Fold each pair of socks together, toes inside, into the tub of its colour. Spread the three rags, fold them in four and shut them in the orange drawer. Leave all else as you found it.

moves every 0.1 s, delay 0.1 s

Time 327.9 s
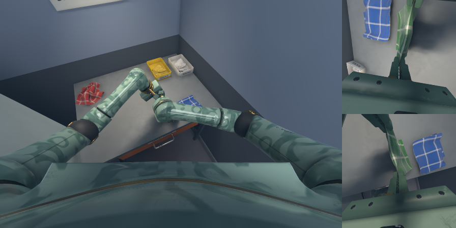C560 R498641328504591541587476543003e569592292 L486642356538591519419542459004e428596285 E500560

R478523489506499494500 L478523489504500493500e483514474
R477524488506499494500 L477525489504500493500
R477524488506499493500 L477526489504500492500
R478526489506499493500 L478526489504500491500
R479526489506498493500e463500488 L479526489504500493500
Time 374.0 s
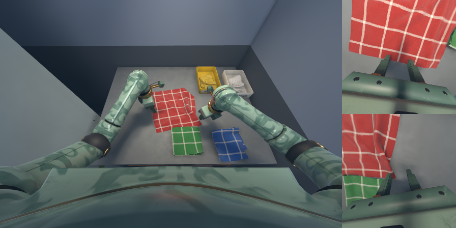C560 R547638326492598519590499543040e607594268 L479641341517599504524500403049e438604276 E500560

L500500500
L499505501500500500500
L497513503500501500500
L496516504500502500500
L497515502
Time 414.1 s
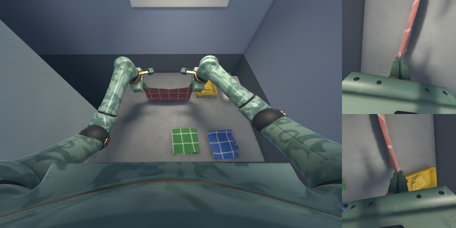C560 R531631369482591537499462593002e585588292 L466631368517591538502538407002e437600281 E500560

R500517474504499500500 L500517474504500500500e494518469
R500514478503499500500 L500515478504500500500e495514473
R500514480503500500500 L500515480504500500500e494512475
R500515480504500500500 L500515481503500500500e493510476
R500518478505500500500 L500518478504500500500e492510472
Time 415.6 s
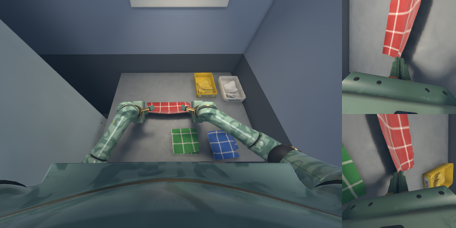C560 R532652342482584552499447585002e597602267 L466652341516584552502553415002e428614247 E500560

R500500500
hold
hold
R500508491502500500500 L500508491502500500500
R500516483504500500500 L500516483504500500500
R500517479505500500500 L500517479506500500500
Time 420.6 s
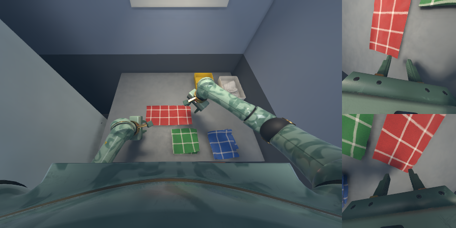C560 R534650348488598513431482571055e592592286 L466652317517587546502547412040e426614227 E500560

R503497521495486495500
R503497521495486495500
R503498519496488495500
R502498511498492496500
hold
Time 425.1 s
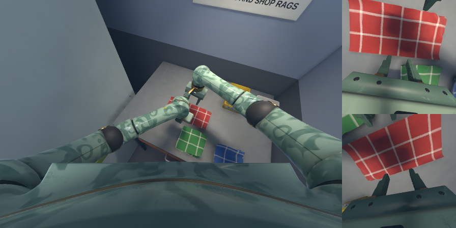C560 R536649359496600503415495552054e579584297 L522656331516595525587499450040e450601281 E500560

L499499504500494501500e503495507
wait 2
L500499500
hold
R500501500 L500500500
R500506500e499508499 L500506499e507515487
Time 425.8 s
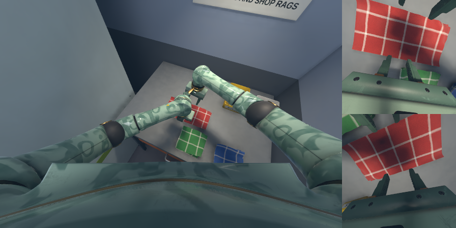C560 R536649359496600503415495552054e579584297 L522655333513596526590500457040e452598285 E500560

R500513499e499517499 L501513499e514531475
R500517498e500523499 L500517499e519537470
R500512500e501519500 L500513500e521531471
Re500510500 Le522519472
L499500499
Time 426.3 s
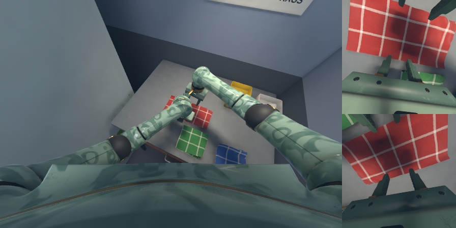C560 R536649357496600503415495552054e579586295 L522655332513596526590499457040e459605272 E500560

hold
hold
hold
R499509505499497499500 L502501503500500500507
R498518510498494498500 L504501505500500500515
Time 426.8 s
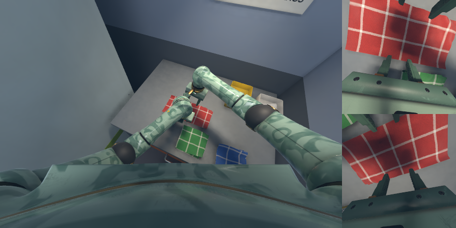C560 R536649357496600503415495552054e579586295 L522655332513596526590500457040e462606268 E500560

R497519510498493497500 L504502505
R498517507498493497500 L502504504
R499514503 L502505502e498497506
R500512500 L501505501e496497507
R500509500 L500508500e497499505
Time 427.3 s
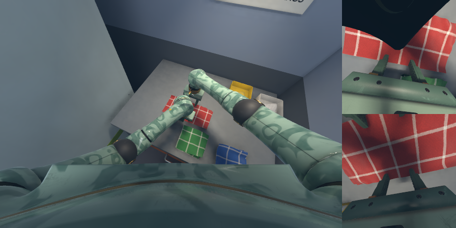C560 R535658361500600500410500543054e567584299 L524657334513596526590500457055e463604271 E500560

R501508500 L500509500e499500502
R501506499 L500506500e500500501
R501506499499500499503
R501506499499500499500
hold
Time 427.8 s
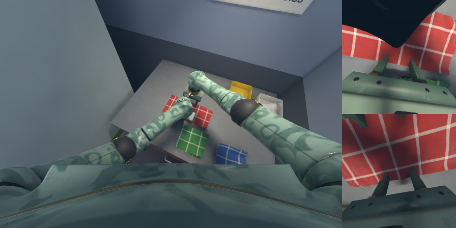C560 R535660362500600501410499543056e565584300 L524660335513596526590500457055e462604273 E500560

hold
hold
R501506498499500499490 L500501501500500500492
R501506498499500499490
R501506498
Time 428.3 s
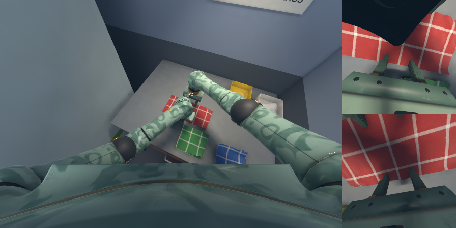C560 R535660362499600501410499543047e565584299 L524660335513596527590500457048e462604273 E500560

hold
R501506498499500499494 L500502500500500500493
hold
hold
hold
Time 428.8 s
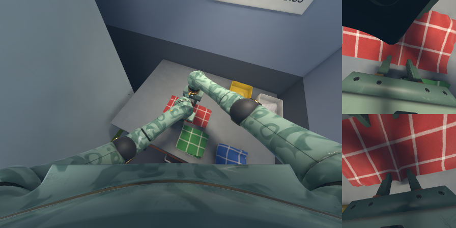C560 R535660362500600501409499542041e565583300 L524660334513596527590500457041e462604273 E500560

R502506498499501499493 L500502500500500500493
hold
hold
hold
R502506497499500500492 L499502501499499500493
hold
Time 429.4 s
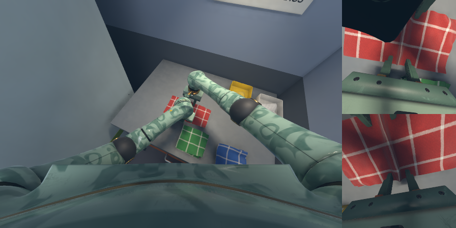C560 R535660362500600500410500543034e565583300 L524660334513595527590500457034e462604273 E500560

L500502500
hold
R502506498499500499493 L500502500500501500493
hold
hold
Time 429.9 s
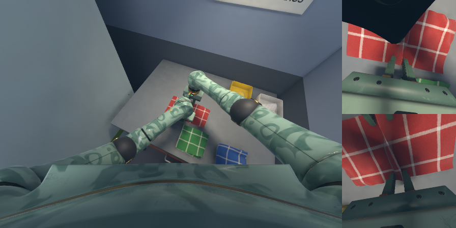C560 R535660362499600500410499543021e565583300 L524660335513596527590500457020e463604273 E500560

hold
R502507498500500499492 L500502500500499500492
hold
L500502500
R502507498499501500500
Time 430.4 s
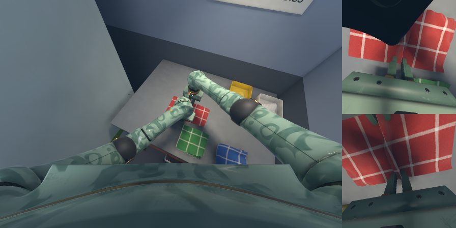C560 R535660362500600501409500542014e565584300 L524660335512595527591500458013e462604273 E500560

R502507497499501500493 L500502500499500501495
hold
R501507498 L500502500499500500503
hold
L500502500500501500495
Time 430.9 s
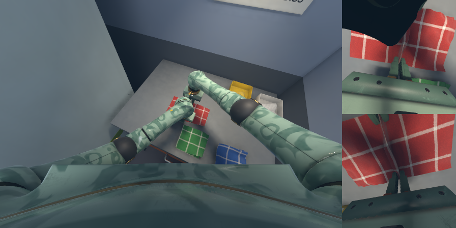C560 R535660362500600501410499543008e565584300 L524660335512596527591501458006e463604273 E500560

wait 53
R501506498
hold
hold
L499501500
R501505498
R501504498
R501503498
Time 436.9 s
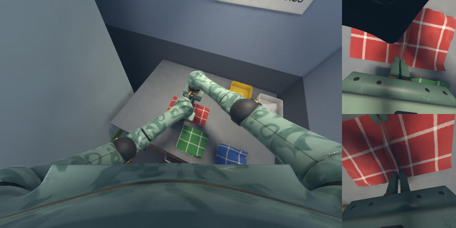C560 R535660362500600500410500543008e565584299 L524660334512596527590501457003e462604272 E500560

R501502498 L500500500
hold
hold
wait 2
R500492499 L500490500
R500482499500500501500 L500481500500500501500
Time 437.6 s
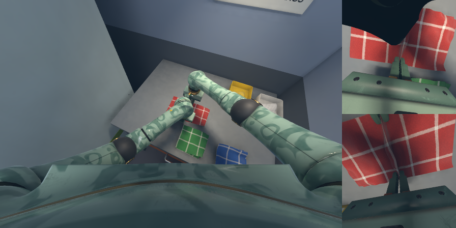C560 R535660362500600500410500543006e566584299 L524660334512596527590501457003e462604272 E500560

R500476500501500502500 L500476500501499502500
R500477500 L500476499
R500477500501500501500 L499476499501500501500
R500478500 L499479499500500501500e500497505
R500486500500500501500 L500487499500500501500e498497506
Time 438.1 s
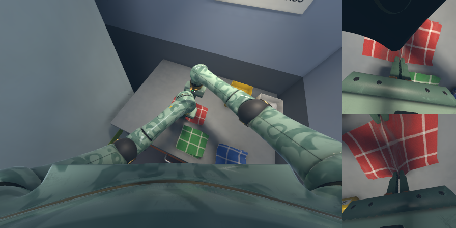C560 R535649362498600501410497543005e573584298 L524648334510595528591503458003e464604271 E500560

L500495500
L500499500
hold
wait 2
L500500499
hold
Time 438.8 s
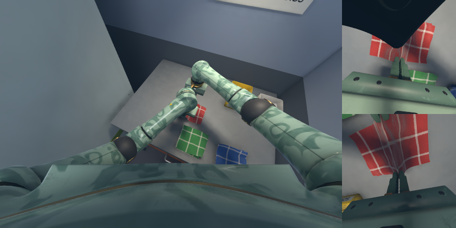C560 R535645362497600501410497543005e574583299 L524645334509596528590503458003e463603273 E500560

L500500499
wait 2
R500483500501500501500 L500483500501500502500e503498503
R500468500502499503500 L499468500501499503500e504494508
R500462500502499503500 L498462500501499503500e504492510
R501466500501500503500 L497466501501500503500e502491512
R501469500501504503500 L495470503502505503500e500493511
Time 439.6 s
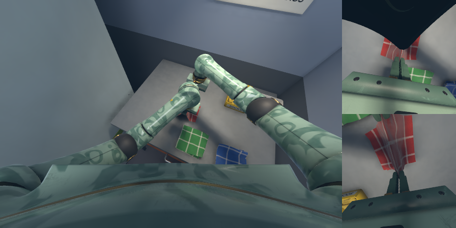C560 R535635362494600503409493542005e579581299 L523634334506595529591507458003e464602275 E500560

R502472500502510503500 L493473505503510503500e497495509
R502477499502513503500 L491478506503512503500e494496508
R501482499502513503500 L490482507503513503500
R500489500501514503500 L488489509502514503500
R498495500501515503500 L486495510501515502500
